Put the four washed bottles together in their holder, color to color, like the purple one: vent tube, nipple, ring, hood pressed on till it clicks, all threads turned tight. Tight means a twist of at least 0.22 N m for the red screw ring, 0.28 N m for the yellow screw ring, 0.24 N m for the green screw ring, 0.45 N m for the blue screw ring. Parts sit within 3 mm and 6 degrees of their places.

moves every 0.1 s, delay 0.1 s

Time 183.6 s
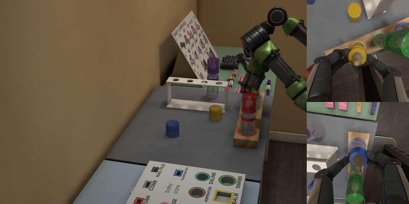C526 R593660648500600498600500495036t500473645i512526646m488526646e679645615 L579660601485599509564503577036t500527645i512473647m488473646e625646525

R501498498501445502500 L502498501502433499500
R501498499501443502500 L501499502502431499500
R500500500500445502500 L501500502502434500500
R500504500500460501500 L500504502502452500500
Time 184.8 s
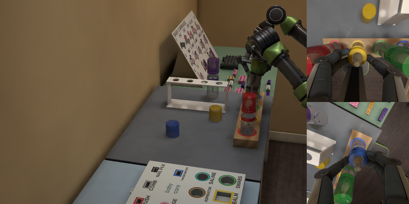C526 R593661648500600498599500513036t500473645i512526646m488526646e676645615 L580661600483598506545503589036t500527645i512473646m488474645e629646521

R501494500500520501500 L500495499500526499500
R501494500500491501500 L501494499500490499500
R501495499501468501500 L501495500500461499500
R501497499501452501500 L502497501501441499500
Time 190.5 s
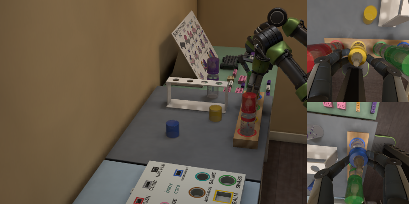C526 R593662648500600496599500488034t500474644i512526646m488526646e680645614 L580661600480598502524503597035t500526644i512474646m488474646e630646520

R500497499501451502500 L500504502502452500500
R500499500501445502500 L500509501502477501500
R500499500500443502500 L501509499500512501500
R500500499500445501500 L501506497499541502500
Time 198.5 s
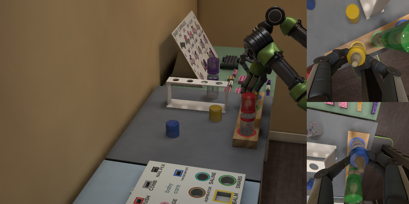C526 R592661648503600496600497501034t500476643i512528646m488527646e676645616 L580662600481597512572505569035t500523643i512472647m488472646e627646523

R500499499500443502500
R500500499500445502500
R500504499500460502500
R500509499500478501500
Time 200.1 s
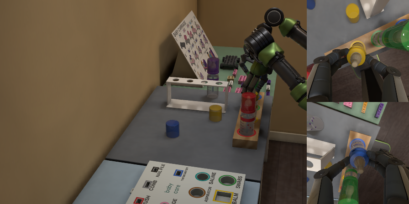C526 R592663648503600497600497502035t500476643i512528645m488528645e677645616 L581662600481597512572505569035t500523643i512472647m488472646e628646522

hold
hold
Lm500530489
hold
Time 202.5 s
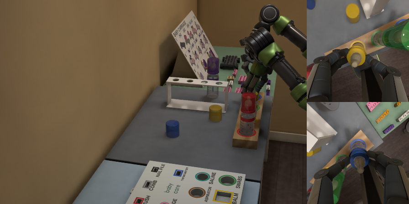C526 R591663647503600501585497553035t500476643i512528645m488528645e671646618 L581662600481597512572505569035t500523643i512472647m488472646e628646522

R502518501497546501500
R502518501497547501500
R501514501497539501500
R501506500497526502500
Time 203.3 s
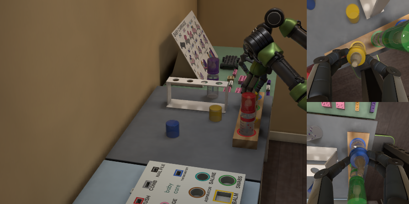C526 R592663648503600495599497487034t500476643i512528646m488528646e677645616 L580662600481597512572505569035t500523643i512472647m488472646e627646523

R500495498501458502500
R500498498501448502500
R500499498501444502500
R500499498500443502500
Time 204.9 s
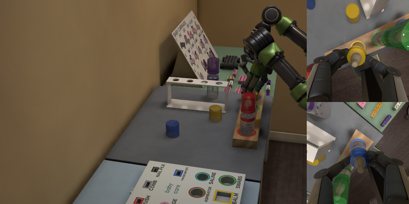C526 R591663647504600499595497532035t500476643i512528645m488528645e673646617 L581662600481597512572505569035t500523643i512472647m488472646e628646522

R501518501497539502500
R501518500498526502500
hold
hold
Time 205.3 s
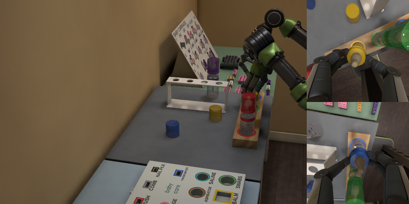C526 R592663648503600497600497491035t500476643i512528645m488528645e677645616 L581662600481597512572505569035t500523643i512472647m488472646e628646522

hold
hold
R501508500t500516495i500485497m500485497 L500501502t500485495i500514496m500516495
R501499500t500499500i500499500m500499500 L500499502t500499500i500501500m500501500
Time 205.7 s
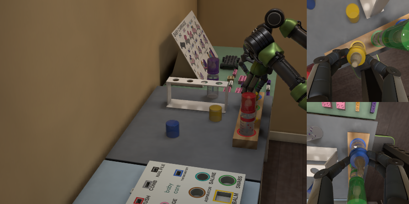C526 R592663648503600496599497488035t500476643i512528645m488528645e677645616 L581662600481597512572505569035t500523643i512472647m488472646e628646522

R501497500t500499500i500501500m500501500 Lt500501500i500499500m500499500
R501495500t500498500i500503500m500503500 L500496501t500502500i500498500m500497500
R502483500t500497500i500504500m500504500 L501484499501500499500t500503500i500497500m500496500
R502467500500501501500t500493501i500506501m500506501 L503469498501499499500t500508500i500494499m500493500
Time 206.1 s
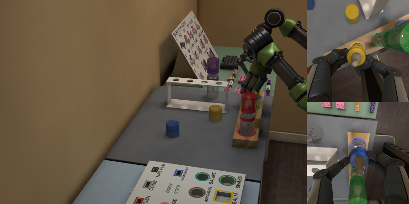C526 R592662648502600495599497486039t500474643i512530645m488530646e678645616 L580662601482598512572505569039t500526644i512470647m488470646e627646523

R502450499500498500500t500492502i500506501 L503454499500493499500t500510501i500494500
R499442497500494500500t500493502i500503501 L499449501500487500500i500496500m500497500
R485449488501489500500 L485455503500483499500i500499500
R470463477501485501500t500497500 L470467502499481498500t500502501
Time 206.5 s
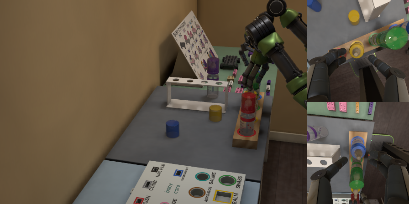C526 R592649648501600495599498488052t500466645i512535646m488535647e670646619 L581650600482598512568504573054t500535645i512464647m488464646e623645527

R456482468501483501500t500498500 L453484499499484496500
R448497463501484501500i500501500 L442497496498487496500
R445509462501486502500 L436507494499491495500
R445516462501487502500 L434512494499493496500
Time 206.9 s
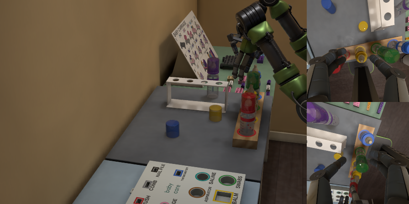C526 R580640640501600497600499505055t500463645i512535646m488536647e655646625 L568642601484598507553502585056t500537646i512464646m488464646e614642535

R447523463500489502500 L434514493499494496500
R449528465500490502500 L435515493499495496500
R453536469500493502500 L435516492499495496500
R458544473500495502500 L435516492499494496500
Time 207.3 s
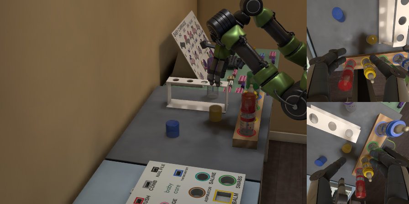C526 R562647628501600498598500519055t500463645i512536646m488536647e646644624 L546646598489599505547501589056t500537646i512464646m488464646e603638538

R468553479 L435517492499493496500
R478560485500499502500 L436518492499492496500
R489561492 L438522491499491496500
R496554496 L443528491499491496500
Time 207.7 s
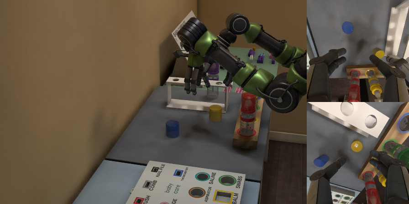C526 R550662619500600498597501523056t500463645i512536646m488536647e645644622 L525652596494600503540499592056t500537646i512464646m488464646e590632540

R500537499 L453540493500492497500
L464550495500493498500
R501507500 L479554497
L490549499
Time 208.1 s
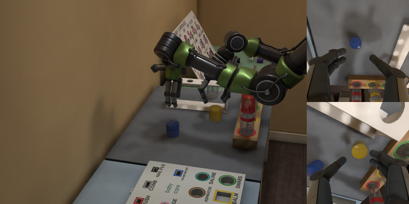C526 R548676619499600498597502523056t500463645i512536646m488536647e649645622 L508664593499600502531498595056t500537646i512464646m488464646e580626540

L498534500
L501518500
L501506500
hold
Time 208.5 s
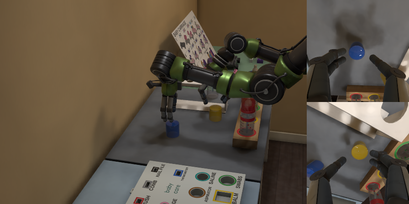C526 R549677619499600498597502523056t500463645i512536646m488536647e650645622 L505676593499600502529498596056t500537646i512464646m488464646e579626540

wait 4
L502499500
hold
hold
L501499500
hold
hold
R502510501501500499500 L503507499499500500500
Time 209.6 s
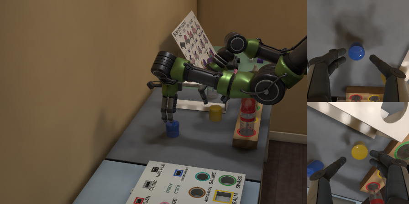C526 R549677619499600498597502523056t500463645i512536646m488536647e650645622 L505677593499600502529498596056t500537646i512464646m488464646e580626540

R503520502502500499500 L505517499498500499500
R503530502 L505528499
R502531501 L503532499
R501523500 L502525500
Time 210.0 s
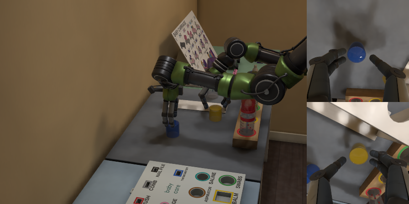C526 R549683619500600500597500523056t500463645i512536646m488536647e651645622 L506683593500600500529500596056t500537646i512464646m488464646e580626540

R501512499500500500500 L501514500
hold
hold
hold
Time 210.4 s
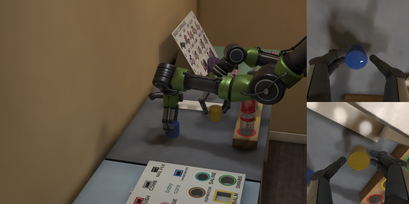C526 R549688619500600500597500523056t500463645i512536646m488536647e652645622 L506688593500600500529500596056t500537646i512464646m488464646e580626540

hold
R501499500t500505500i500495500m500495500
R502499501
Rm500495500
Rt500505500i500495500m500495500
Rt500505500m500495500
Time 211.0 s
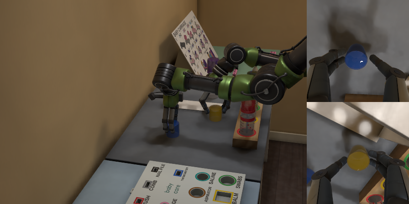C526 R549688619500600500597500523047t500467645i512532646m488532647e652645622 L506688593500600500529500596056t500537646i512464646m488464646e580626540

Rt500499500i500496500m500499500
Rt500502500i500499500m500498500
R501497500t500507498i500496499m500495498
R501484500t500512497i500494499m500492498
R502468500i500493498m500492498
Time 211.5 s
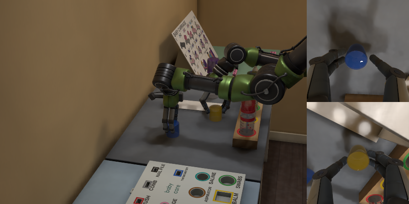C526 R550687619500600500597500523043t500469645i512530646m488529646e652645622 L506688593500600500529500596056t500537646i512464646m488464646e580626540

R503450499500499500500t500511498i500492499m500491499
R506439497500498500500t500510498i500491498m500491498
R510433495500496500500
R516432491500494500500m500491498
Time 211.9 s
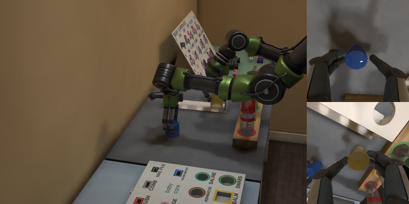C526 R550672619499600500597501524041t500471645i512529646m488529646e650645622 L506688593500600500529500596056t500537646i512464646m488464646e580626540

R523435487500491500500
R530440482500488500500
R538447477500485500500
R544453472499482500500
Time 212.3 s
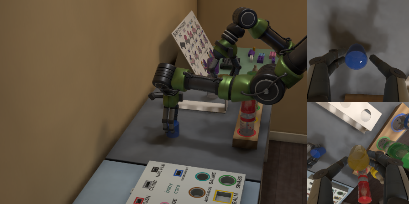C526 R558651615499600500594501534040t500471645i512529646m488529646e646644622 L506688593500600500529500596056t500537646i512464646m488464646e580626540

R549460468499479500500
R551468467499478500500
R544484472499481500500
R533498479499486500500
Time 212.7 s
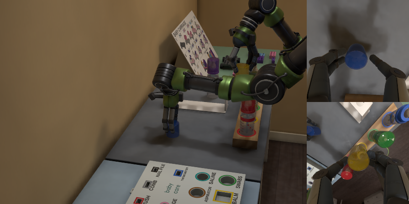C526 R573638605498600499584502554040t500471645i512529646m488529646e648645620 L506688593500600500529500596056t500537646i512464646m488464646e580626540

R520507487
R510508493
hold
R501503499
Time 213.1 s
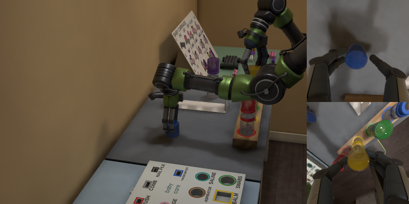C526 R580640601498600498579503562040t500471645i512529646m488529646e655646620 L506688593500600500529500596056t500537646i512464646m488464646e580626540

hold
hold
R501500500
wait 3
R499503498502500499500
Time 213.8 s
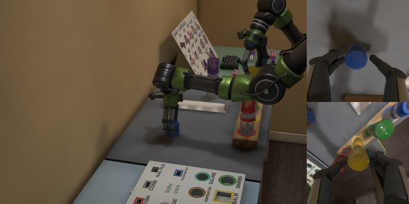C526 R580640601498600498579503562040t500471645i512529646m488529646e655646620 L506688593500600500529500596056t500537646i512464646m488464646e580626540

R498508497504500499500
R498519497504500499500
R499529497503500499500
R500531498
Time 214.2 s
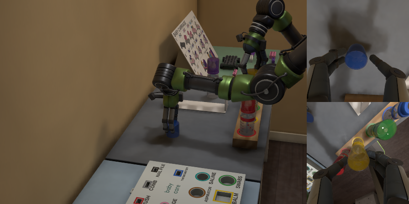C526 R579644600499600501579500562040t500471645i512529646m488529646e656646620 L506688593500600500529500596056t500537646i512464646m488464646e580626540

R500526499
R501520500
R501515500
R501510500
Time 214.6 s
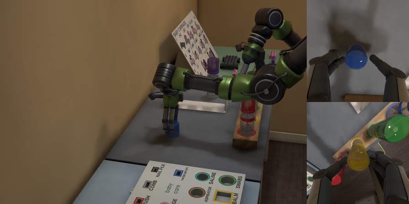C526 R579652600500600502579498562042t500470645i512529646m488529646e662646621 L506688593500600500529500596056t500537646i512464646m488464646e580626540

hold
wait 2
Rt500508499i500494499m500493499
R501498499t500503500i500498500m500498500
Rt500499500i500501500m500501500
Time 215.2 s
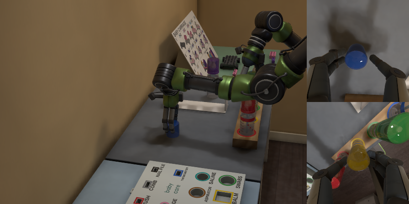C526 R578654600500600502579499562042t500470645i512529646m488529646e663646621 L506688593500600500529500596056t500537646i512464646m488464646e580626540

R501498499t500498500i500502500m500502500
R501497500t500497500i500503500m500503500
R501493500t500496500i500504500m500504500
R501485500t500496500i500504500m500504500
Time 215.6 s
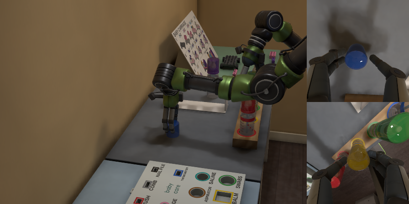C526 R579654600500600502579499562047t500467645i512532647m488532647e663646621 L506688593500600500529500596056t500537646i512464646m488464646e580626540

R500477499
R495476495499499501500m500502500
R488481490498499501500
R483490486497500501500
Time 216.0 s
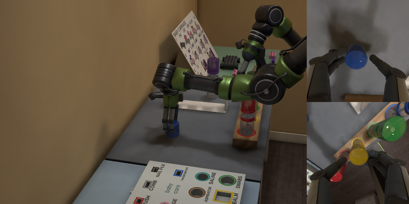C526 R578648600500600502579499562054t500464645i512535646m488535647e659646621 L506688593500600500529500596056t500537646i512464646m488464646e580626540

R482498485497500501500
R487508489
R493516494
R498522498499500500500
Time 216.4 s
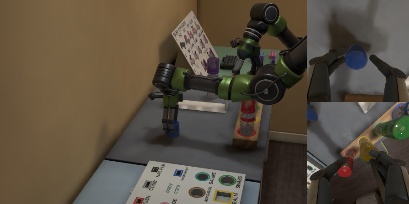C526 R572646595499600499579502562055t500463645i512535646m488535647e653645619 L506688593500600500529500596056t500537646i512464646m488464646e580626540

R501523499
R501522500i500501501m500501501
hold
Ri500502503m500502503
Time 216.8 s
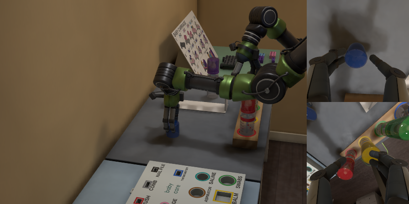C526 R572649595499600500579501562054t500463645i512534644m488535644e653645619 L507687593499600500529500596056t500537646i512464646m488464646e580625540

R500520499i500503504
Rm500503504
Ri500503505m500503505
R501510500 L500499499t500495500i500505500m500505501
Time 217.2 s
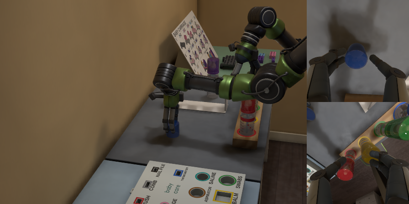C526 R572649595501600501579499562055t500463645i512535644m488536644e652645619 L506688593500600500529500596056t500537646i512464646m488464646e579625540

R501493500i500502505m500502505
R502473501 L500500498t500495500i500505500
R503452504i500502503m500502503 Lt500495500i500505500m500505500
R508443516498504503500i500499499m500499499 Lt500495500i500505500m500506500
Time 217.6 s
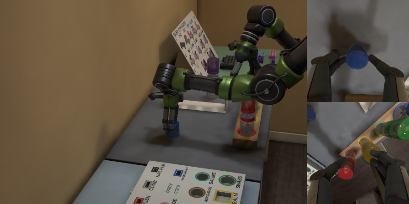C526 R571647595501600500578499562057t500463645i512538649m488538649e651645619 L506688592500600500529500596047t500533646i512468647m488468647e580626540

R514453536499508502500i500498498m500498498 Lt500499500i500505500m500501500
R519473554499512501500 Lt500496499i500502500m500503499
R521491566500514500500m500499498 Lt500491498i500505499m500506499
R521502571500515499500i500500499m500500499 L505493503t500487497i500507498m500509498
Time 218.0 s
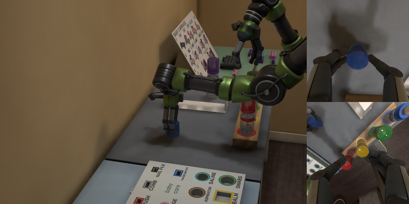C526 R574632604498600498583503556055t500463645i512536648m488536648e643644620 L506688592500600500529500596044t500532646i512471647m488470647e580626540

R521507572500516499500 L512482507t500489497
R521510571500516499500 L524471513t500488497i500509498m500510498
R521511570501516500500 L536463520
R521512570501516500500 L546461526t500490498
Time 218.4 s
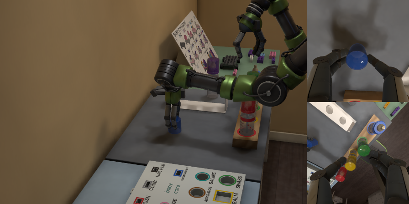C526 R580633627498600497591503541055t500463645i512536647m488536647e650645625 L509683594500600500529500596041t500529645i512471647m488470647e582628540

R521513571501516500500 L551460529
R521514572501516499500 L552461531
R520514571501516499500 L552462531
R520514571501516499500 L552462531
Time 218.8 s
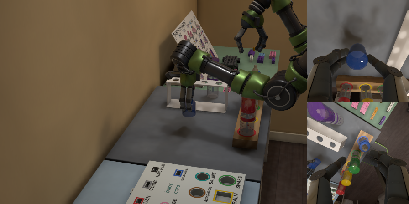C526 R587637650498600497597503524055t500463645i512536647m488536647e655646627 L524671603499600500529500596040t500529645i512472647m488471647e591632542

R520513571501516499500 L554464531
R521514571501516499500 L555466532501500500500
R521514571501516499500 L556469532
R520513571501516500500 L557472533
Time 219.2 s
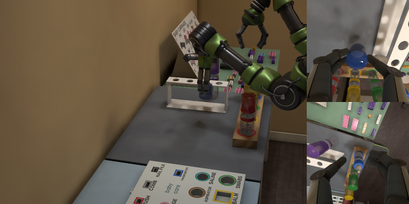C526 R593641674499600497600502506055t500463645i512536647m488536647e655645631 L541659614499600500529500596040t500529645i512472647m488471647e598634545

R520513571501515500500 L557474534
R520513570501515500500 L558476534
R520513570501515499500 L558477534
R519512567501515499500 L559477534501500500500
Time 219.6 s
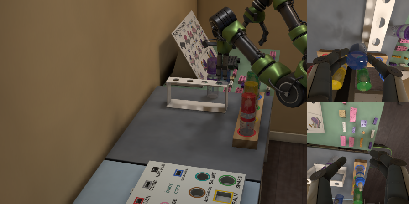C526 R599646697498600497599502489055t500463645i512536647m488536647e654644639 L559650626499600501529500596040t500529645i512472647m488471647e604635550

R518511561501514499500 L558476534
R514509546501511500500 L558475533
R508506527 L558474533
L552480529501500500500
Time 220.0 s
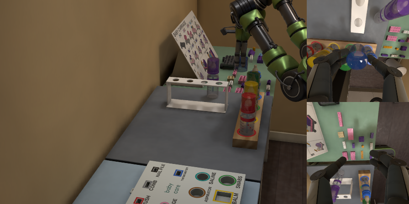C526 R605650717498600498596501474055t500463645i512536647m488536647e653642648 L578643638499600501529499596040t500529645i512472647m488471647e610634557

R501500502 L541492523
L527503514
L514507507
L506506502
